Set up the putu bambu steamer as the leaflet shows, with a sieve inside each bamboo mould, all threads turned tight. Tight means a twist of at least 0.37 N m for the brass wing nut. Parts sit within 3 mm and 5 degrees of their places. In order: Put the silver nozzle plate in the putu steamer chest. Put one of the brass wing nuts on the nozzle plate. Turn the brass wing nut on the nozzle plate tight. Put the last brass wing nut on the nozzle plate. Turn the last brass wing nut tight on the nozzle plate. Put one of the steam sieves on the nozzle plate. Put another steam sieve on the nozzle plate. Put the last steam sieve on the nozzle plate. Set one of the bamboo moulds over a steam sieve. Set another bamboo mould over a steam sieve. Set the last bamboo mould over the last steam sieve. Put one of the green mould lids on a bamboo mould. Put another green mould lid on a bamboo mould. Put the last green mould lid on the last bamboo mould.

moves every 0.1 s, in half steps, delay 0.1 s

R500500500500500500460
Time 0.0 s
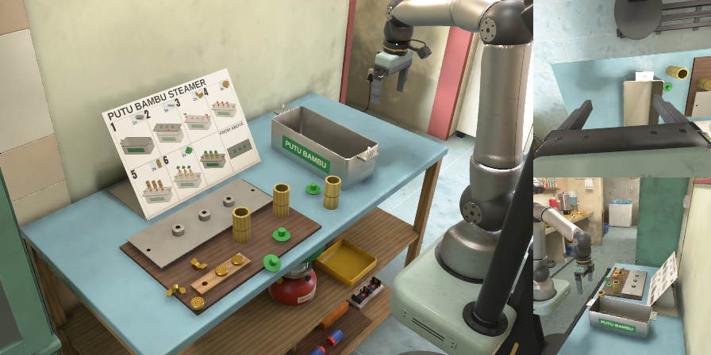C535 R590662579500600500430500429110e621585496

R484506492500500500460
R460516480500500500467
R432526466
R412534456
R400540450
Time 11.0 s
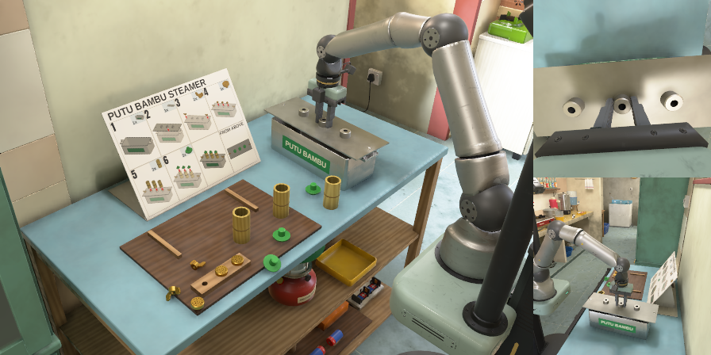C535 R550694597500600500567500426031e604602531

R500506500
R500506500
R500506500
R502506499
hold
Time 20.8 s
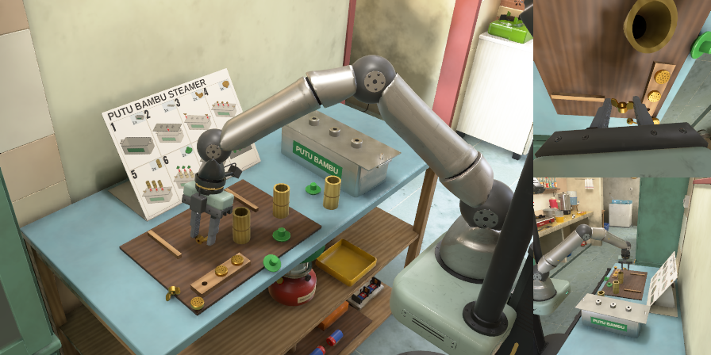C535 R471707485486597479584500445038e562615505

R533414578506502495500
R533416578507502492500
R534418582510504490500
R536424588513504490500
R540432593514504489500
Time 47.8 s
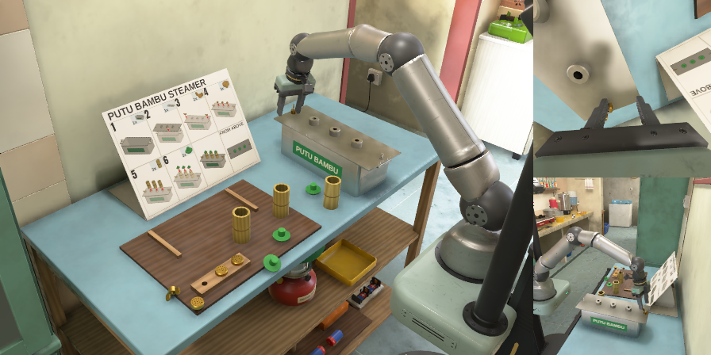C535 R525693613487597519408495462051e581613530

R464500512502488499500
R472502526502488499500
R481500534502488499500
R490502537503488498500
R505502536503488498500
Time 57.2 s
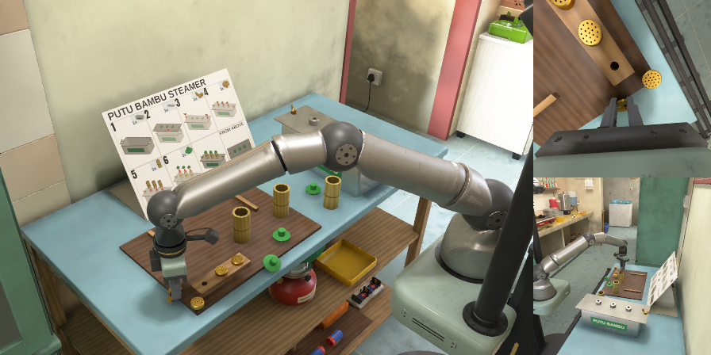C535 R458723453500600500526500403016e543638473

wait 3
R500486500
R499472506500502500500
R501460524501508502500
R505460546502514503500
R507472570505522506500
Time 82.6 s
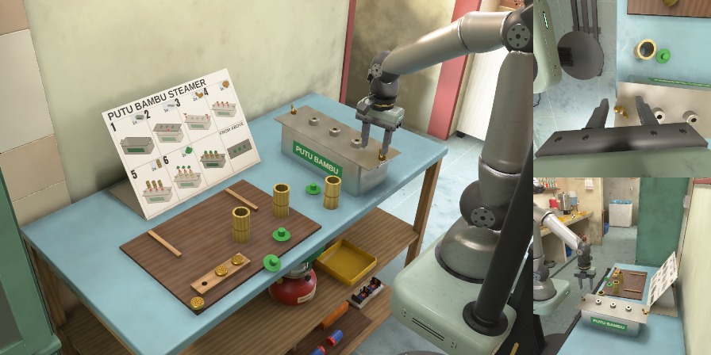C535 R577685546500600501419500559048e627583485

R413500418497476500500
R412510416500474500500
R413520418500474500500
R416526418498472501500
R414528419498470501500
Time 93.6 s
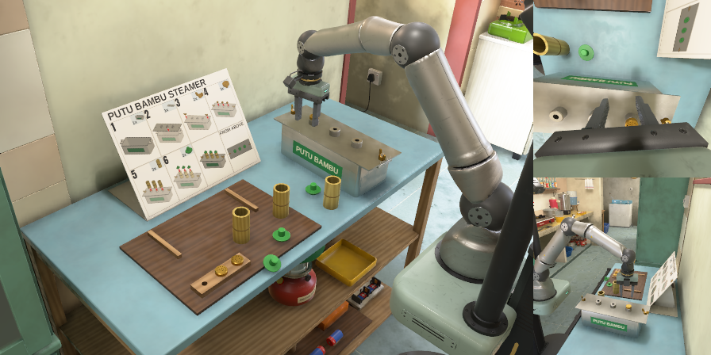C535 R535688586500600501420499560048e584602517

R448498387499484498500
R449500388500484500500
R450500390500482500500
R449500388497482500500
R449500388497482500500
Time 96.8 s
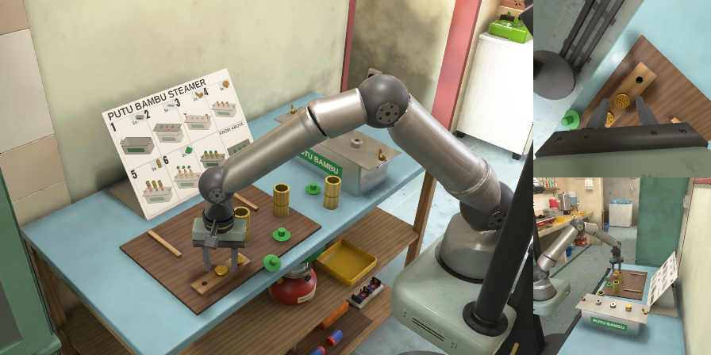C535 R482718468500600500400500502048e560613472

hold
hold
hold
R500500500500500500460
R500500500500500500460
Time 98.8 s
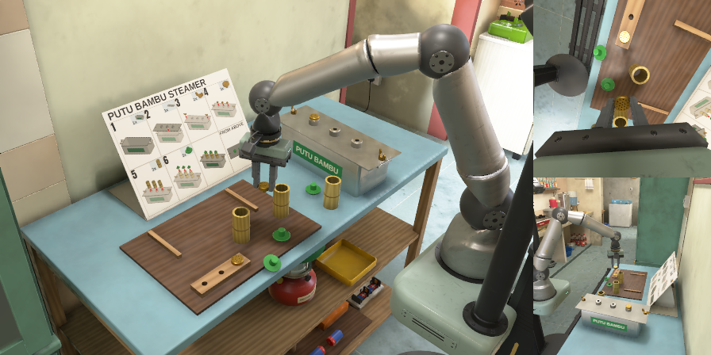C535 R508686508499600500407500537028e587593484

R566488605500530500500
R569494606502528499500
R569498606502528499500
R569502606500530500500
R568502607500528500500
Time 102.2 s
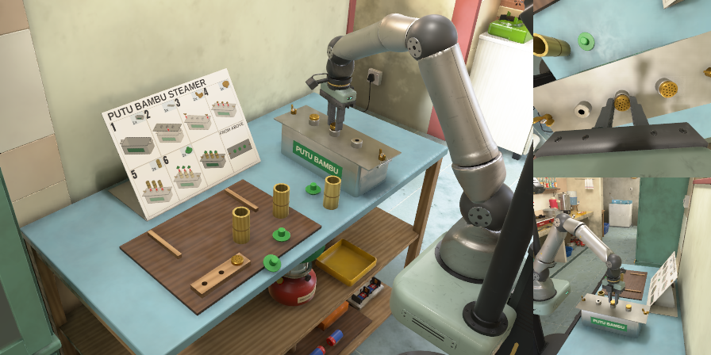C535 R558692589501600501451500587028e591597513

R500508500
R500506500
hold
hold
R500500500
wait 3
R500500500500500500520
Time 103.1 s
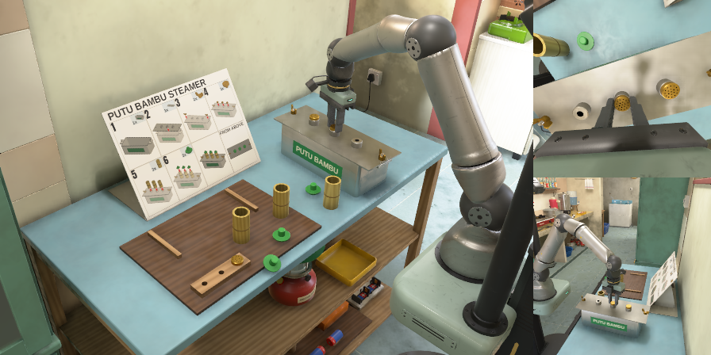C535 R558693589501600501451500587028e591598513

hold
hold
hold
R498492497
R493472488500498500500
R482456469500490500500
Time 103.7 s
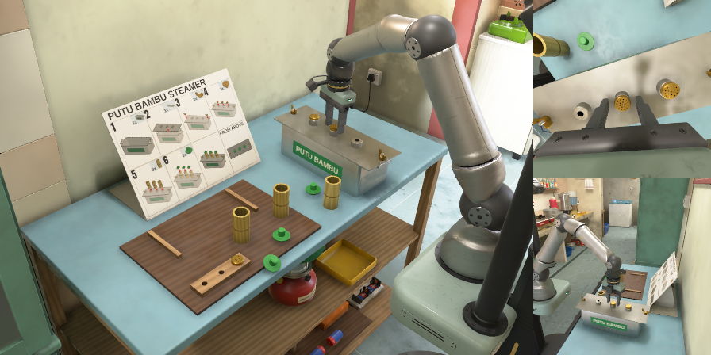C535 R557693589501600501451500587048e591597513

R463452438500478500500
R448460414498468501500
R440474400498462501500
R439488398499458498500
R438494397499456498500
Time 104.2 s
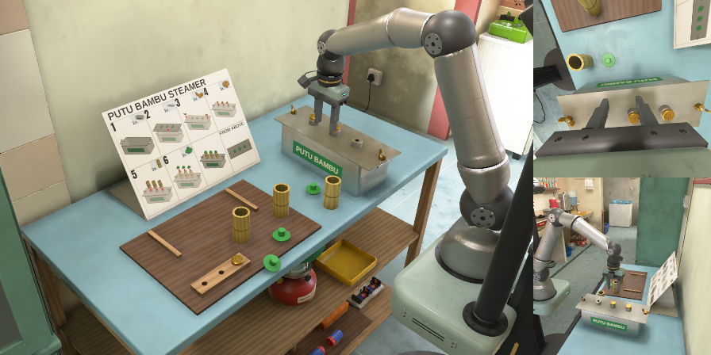C535 R549682574500600501436500577048e596591502

R436496395498454501500
R438498394498452501500
R438500394498454501500
R436500395500456500500
R438502397500458500500
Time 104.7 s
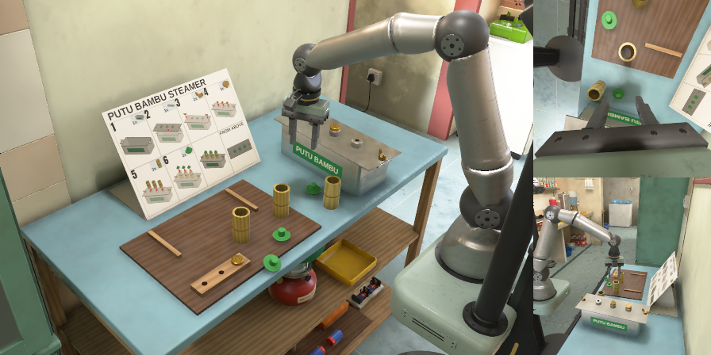C535 R530681542500600500408500538048e598589493

R436508395498460501500
R438516397498464501500
R439526398500474500500
R440538403500486500500
R443550408498494501500
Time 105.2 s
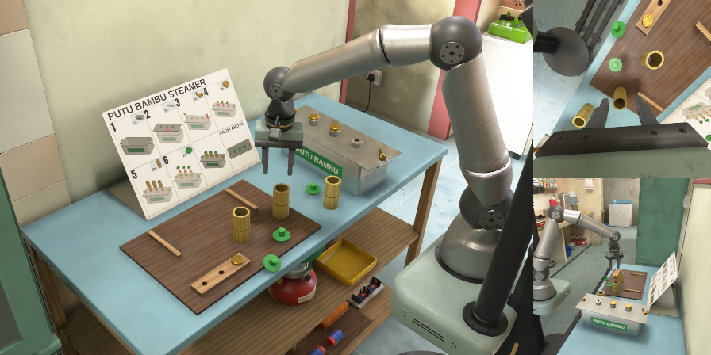C535 R513684513500600501400500504048e592591487

R447562410498498501500
R451570414
R452574419
R454572425
R460562433
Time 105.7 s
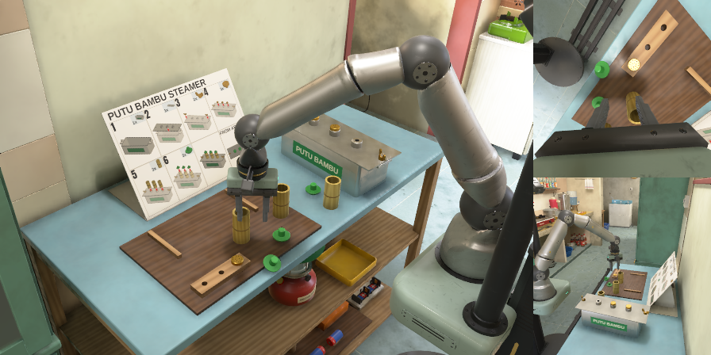C535 R498702489500600500400500502048e577598481

R470546450
R482528469
R492514486
R498504497
hold
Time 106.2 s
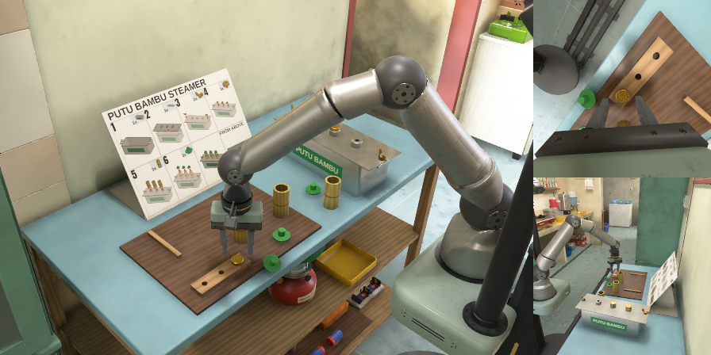C535 R491713477500600500400500502048e568605477

hold
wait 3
R499512498
R499524498
R500528500
R500526500
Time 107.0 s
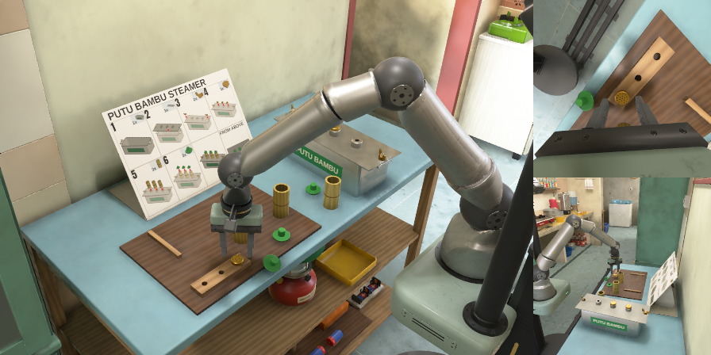C535 R491716477500600500400500502048e566606477

R498520501
R500514500
R500508500
hold
hold
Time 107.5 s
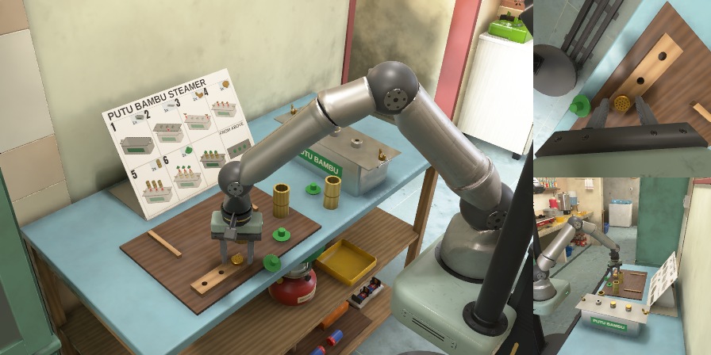C535 R491720477500600500400500502048e564608476

hold
R500500500500500500460
R500500500500500500460
R500500500500500500460
R500500500500500500490
R500490500500500500490
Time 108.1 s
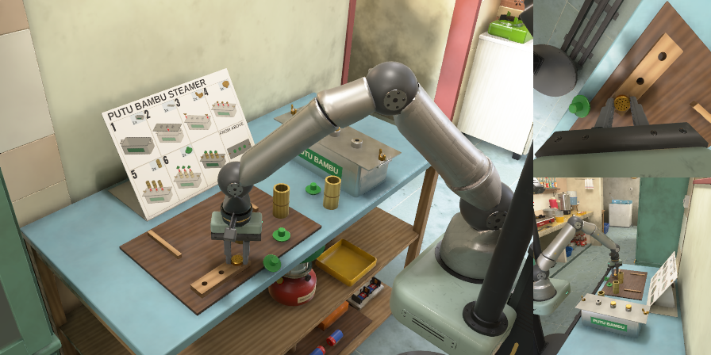C535 R491720477500600500400500502028e564608476

R500474500500500500490
R507454510500502500500
R522436526500508500500
R539424546499514498500
R555424564499520498500
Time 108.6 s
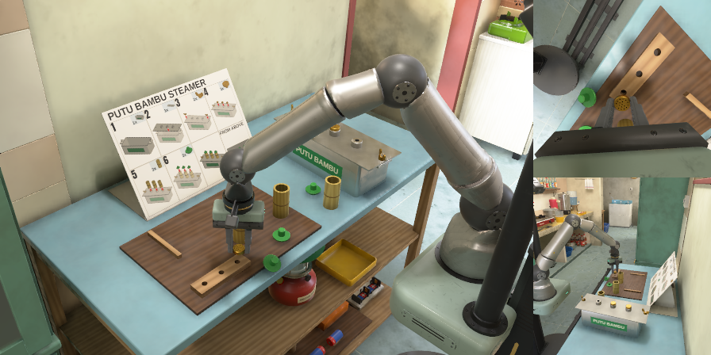C535 R493711479499600500400499504028e570603477

R566428575500524500500
R569430578502526499500
R570438580500528497500
R574448585499530498500
R576458591500532500500
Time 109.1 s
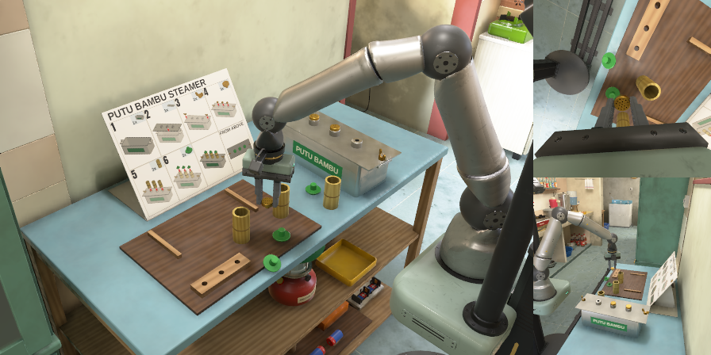C535 R510692499500600500404500527028e589591483

R578468591502532499500
R578480591502532499500
R580492593500532500500
R581498594499532498500
R581500594500532497500
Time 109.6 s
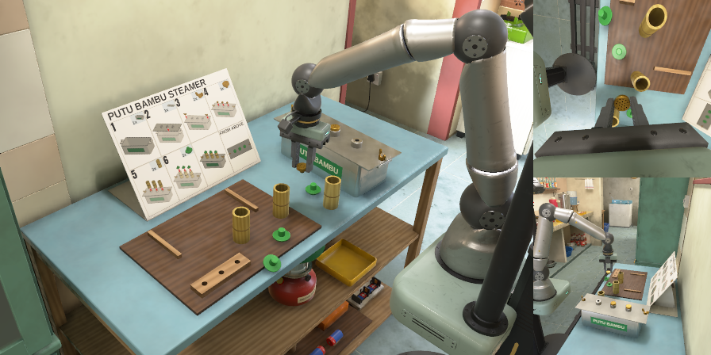C535 R532684525499600500416500555028e605586487

R581502594502530499500
R582506596500530500500
R582508596500530500500
R581508594502528499500
R580508590502524499500
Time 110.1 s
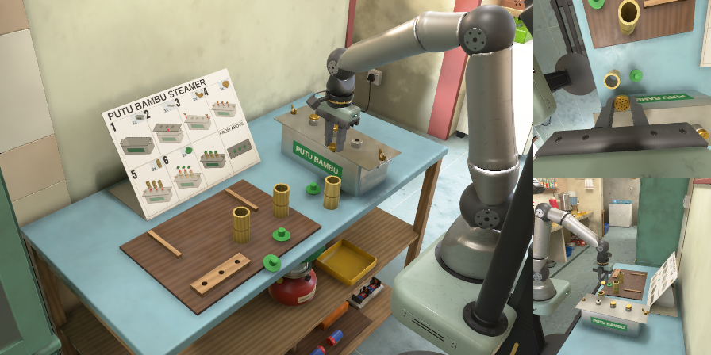C535 R552685548500600499434500575028e609586492

R576510588502522499500
R564510575500516500500
R548508554500510500500
R528504531
R511502514502502499500
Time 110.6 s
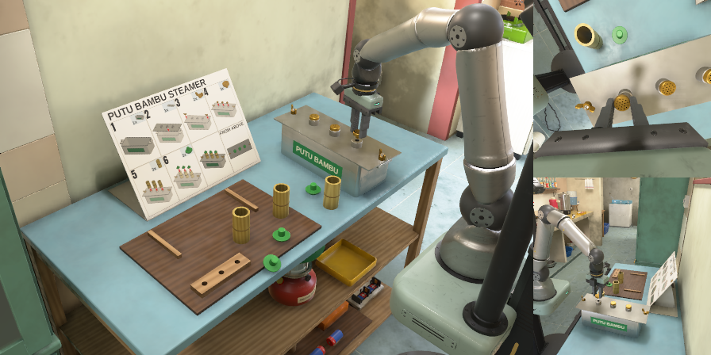C535 R573688572500600499451501587028e607588500

R502500503
R500500500
hold
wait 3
R497500500
R496502498
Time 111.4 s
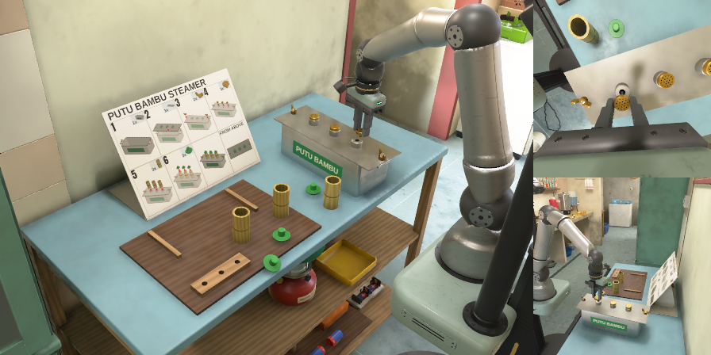C535 R574688574500600500451500587028e606588500

R493504498
R492506496
R492506496
R493506498
R494506499
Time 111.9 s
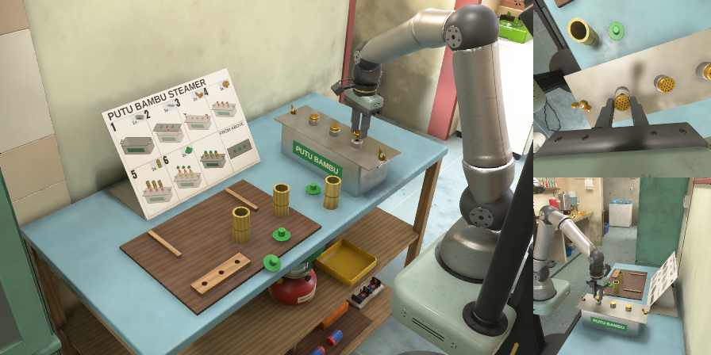C535 R573689573500600500451500587028e605588501

R497508500
R500510500
R500510500
R500510500
R500510500
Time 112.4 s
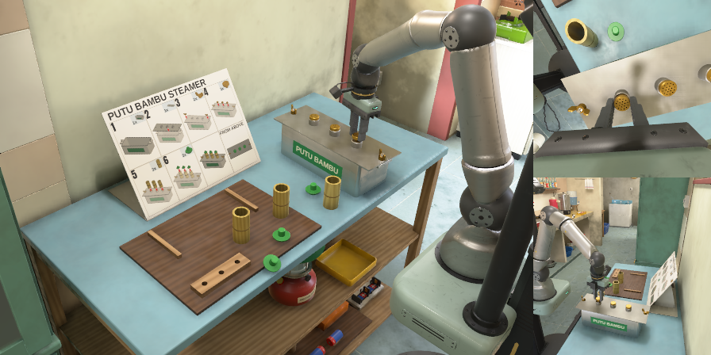C535 R572691573500600500451500587028e604589501

R500510500
R500508500502500499500
R500506500
hold
R500500500
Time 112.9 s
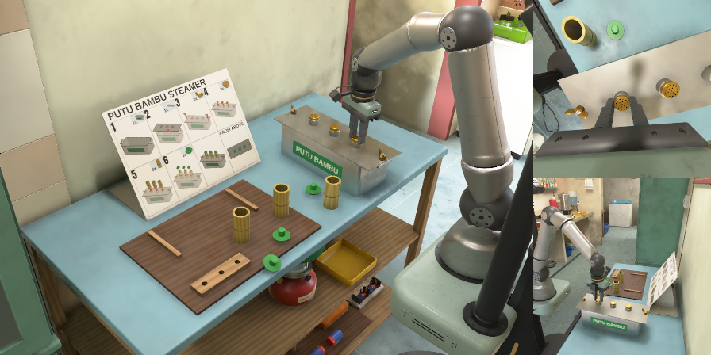C535 R572693573501600501451500587028e603589502

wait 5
R500500500500500500533
hold
hold
hold
hold
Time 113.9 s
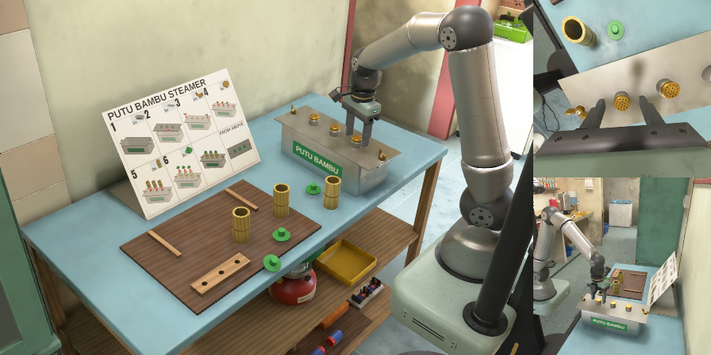C535 R572693573501600501451500587061e603589502

R496486495
R489466488500498500500
R464464469500492500500
R439474446500484500500
R422488429500478500500
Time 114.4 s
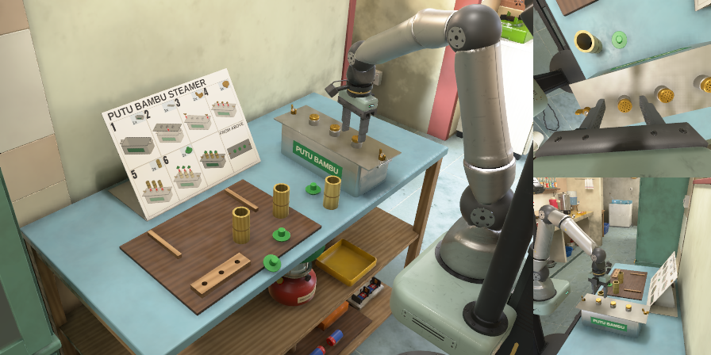C535 R566687568501600501448500585061e606588499

R415500424498474501500
R412510423498472501500
R412514423500472500500
R414516422500470500500
R414518422498468501500
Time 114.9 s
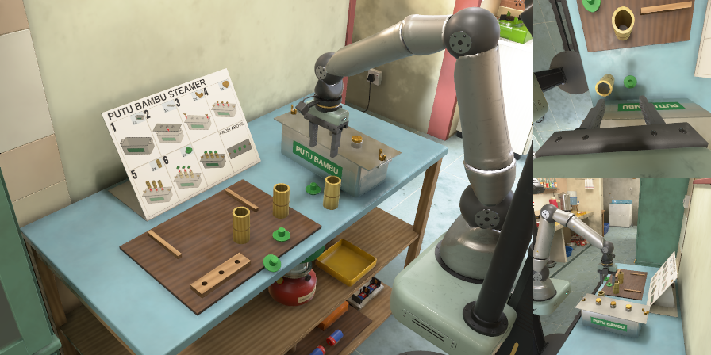C535 R545688549501600501430500571061e603587493

R414518422498468501500
R412518423500468500500
R414520422500468500500
R415518424498468501500
R415518424498470501500
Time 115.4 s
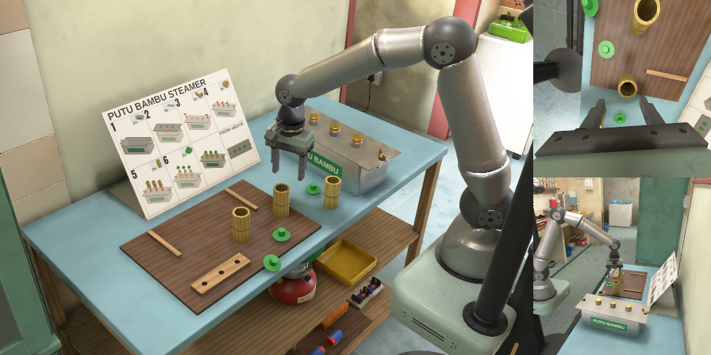C535 R519694525501600500410500544061e592591490

R412518423500472500500
R416518425500476500500
R423516430500478503500
R438514444500484503500
R457510462498492501500
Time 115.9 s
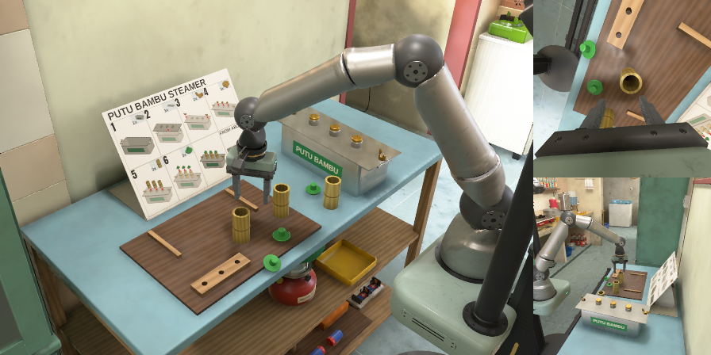C535 R497698505500600500402500521061e577599487

R477504480
R491502492
hold
hold
hold
hold
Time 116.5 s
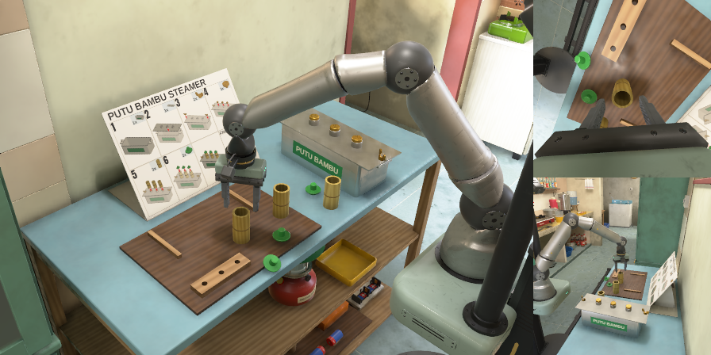C535 R493699501500600499402500519061e573601485

hold
R500510500
R500522500
R500532500
R500534500
R500530500
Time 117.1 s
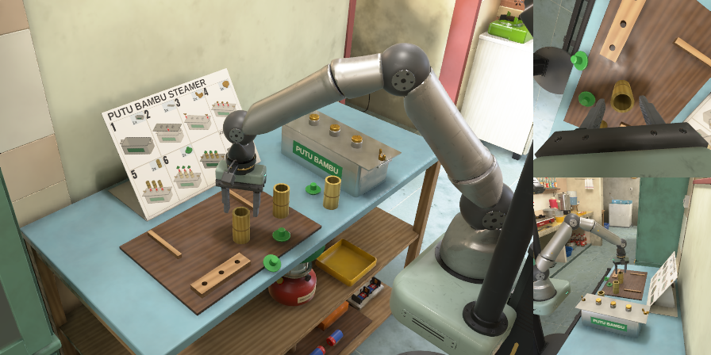C535 R493703502500600499402500519061e571603486

R500522500
R500518500
R500514500
hold
R498502501
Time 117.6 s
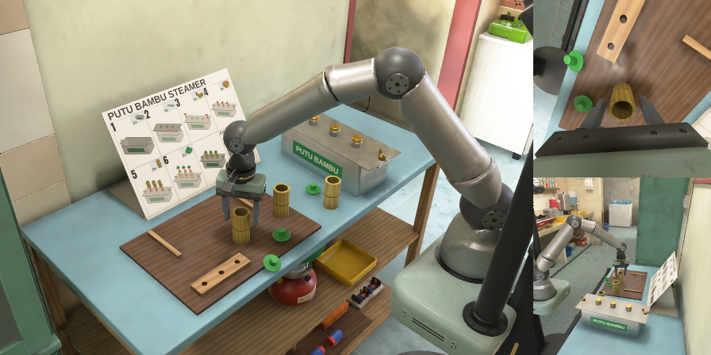C535 R493710501500600499402500519061e569605486

hold
R500500500
R500498500500500500460
R500500500500500500460
R500500500502500499460
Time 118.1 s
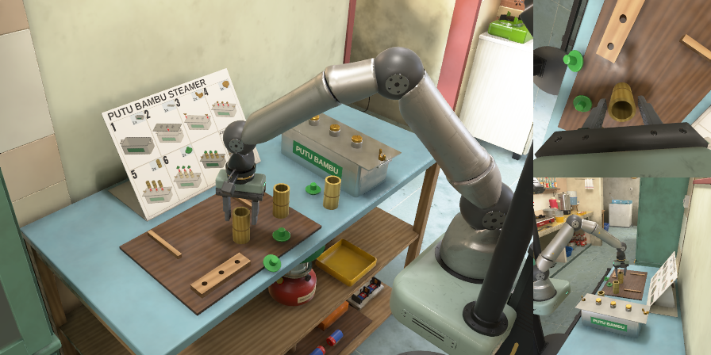C535 R492710502500600499402500519043e569605486

R500500500502500499490
R500498500500500500490
R501484502498500501490
R504466505
R515442526500506500500
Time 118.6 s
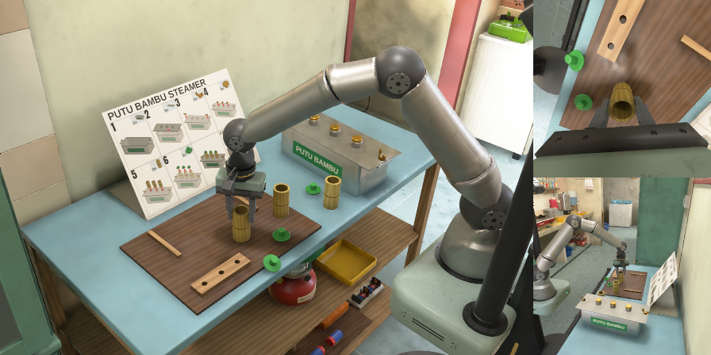C535 R493707502500600500402500519042e569604486

R524424552502512499500
R534414569500518500500
R539414578500522500500
R544416585500524500500
R543422588500526500500
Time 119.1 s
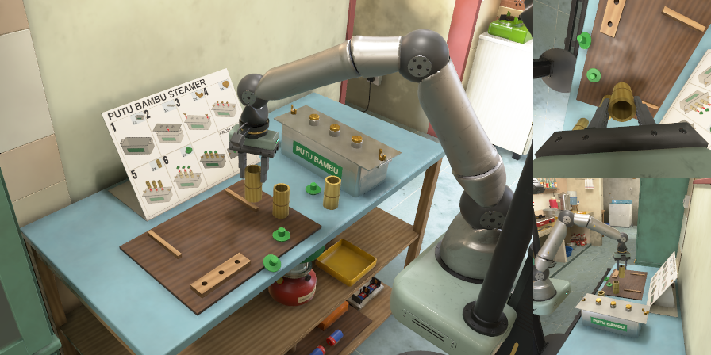C535 R501686518500600500406500534042e580597489

R546434595500528500500
R551448602500528497500
R555464606500530497500
R556478611500530500500
R557490612500528500500
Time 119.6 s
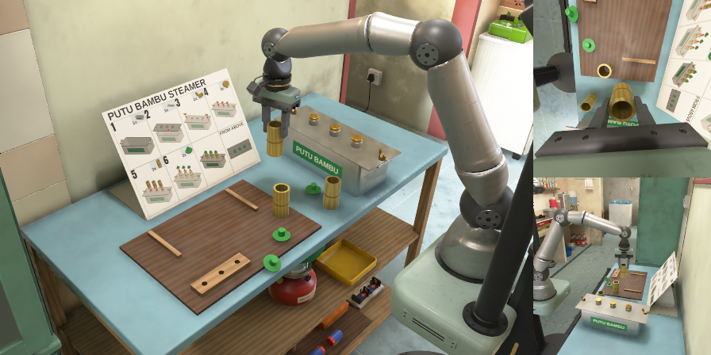C535 R515671546500600500419500558042e587594495

R555498614500528500500
R555504614500528500500
R557506612502528499500
R557508612502526499500
R557510612501524502500
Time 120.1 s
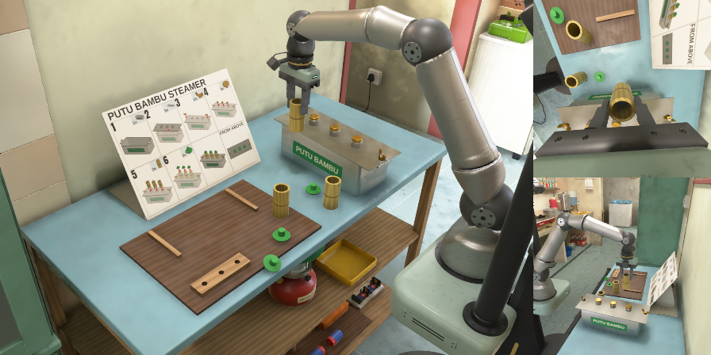C535 R530671577500600500437501578042e587597507

R554510609501522502500
R550510600500520500500
R538510577500512500500
R527508552502506499500
R514502525
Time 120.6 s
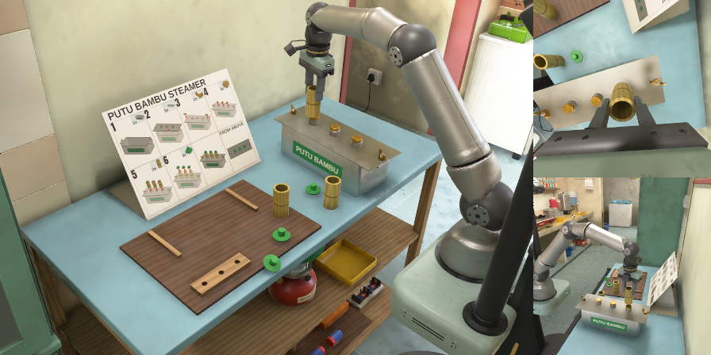C535 R543674603500600499451500587042e585606523

R504500509
hold
hold
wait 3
R500502500
R500506500
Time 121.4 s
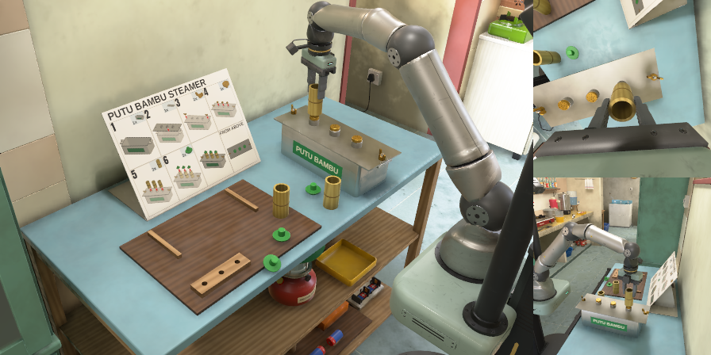C535 R544674605500600500451500587042e585607525

R500510500
R499512498
R499510498
R500510500
R500510500
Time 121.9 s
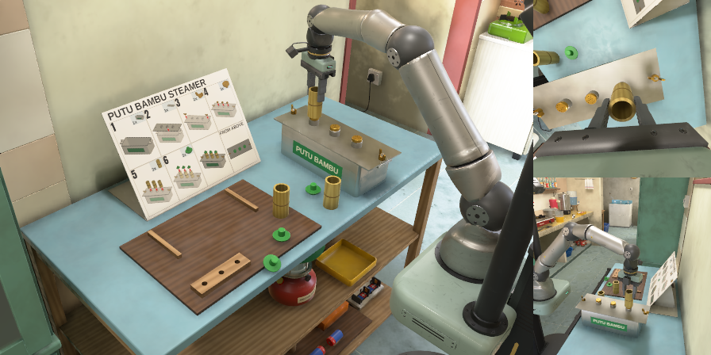C535 R544676605501600500451500587042e584607525

R500510500
R500510500
R500510500
R500510500
R500510500
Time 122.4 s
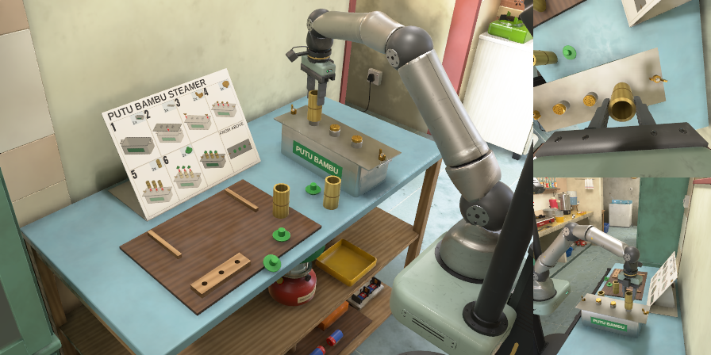C535 R544679605501600500451500587042e584608525

R500510500
R500510500
R500510500
R500510500
R500510500
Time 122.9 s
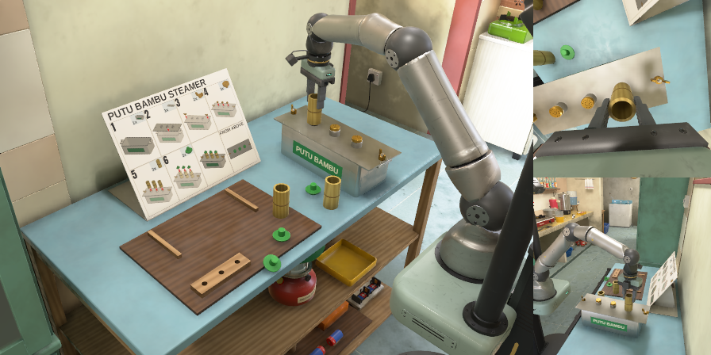C535 R544682605501600500451500587042e584608526

R500510500
R500506500
hold
hold
R500500500
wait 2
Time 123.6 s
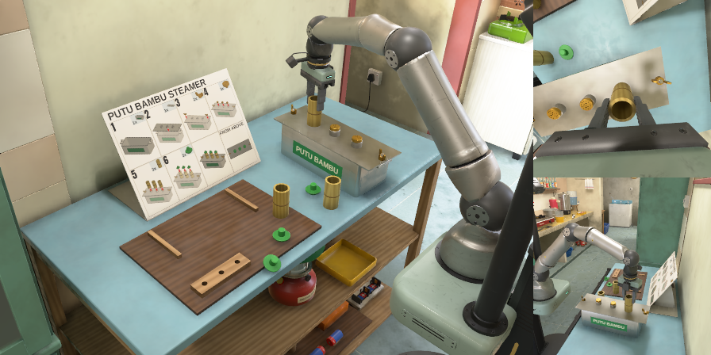C535 R544684605500600500451500587042e584608526

hold
R500500500500500500519
hold
hold
hold
R500490500
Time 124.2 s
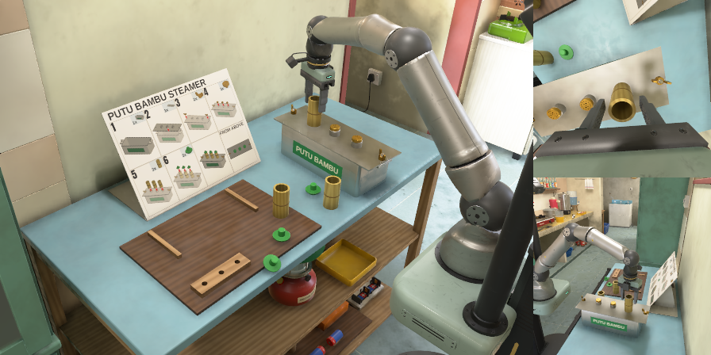C535 R544684605500600500451500587061e583608526

R499466498
R496438488498498501500
R489420466498490501500
R481422442500482500500
R474450422500480500500
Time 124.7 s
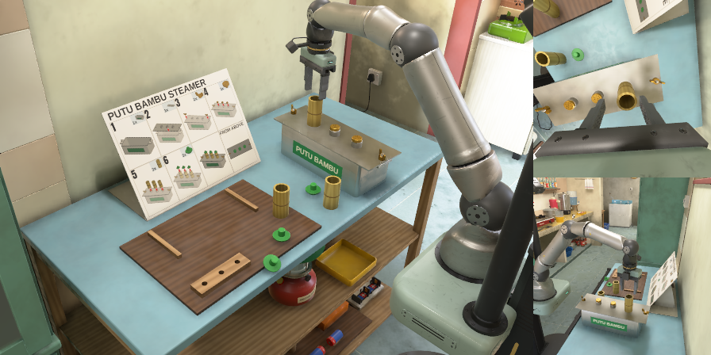C535 R542669600500600500447500585061e586605523

R467488410500478500500
R464522399500474500500
R464544392500472500500
R465554394500470500500
R465558396500470500500
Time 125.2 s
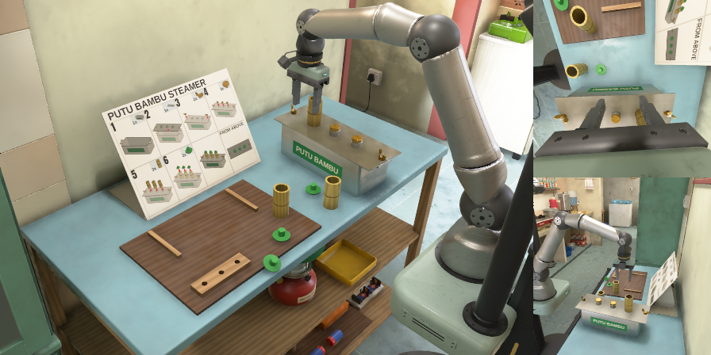C535 R533672573500600500428500569061e590595507

R465560396499470498500
R463562398499470498500
R464562399500472500500
R467560400500474500500
R467556402500478500500
